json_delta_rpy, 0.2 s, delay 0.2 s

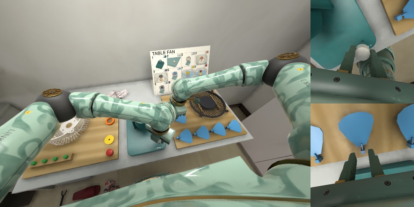R 415 -193 857, 0 0 -100, -100 2 0, 26. L 296 -72 880, 0 0 -100, -72 -69 0, 29. Base. Camera 139 -17 1366, 59 -13 -79, -22 -98 0

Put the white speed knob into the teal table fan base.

{"left": {"position": {"x": 0.7, "y": 0.0, "z": -20.4}, "rotation": {"roll": 0.0, "pitch": 0.0, "yaw": 0.5}, "grip": 0.00}}
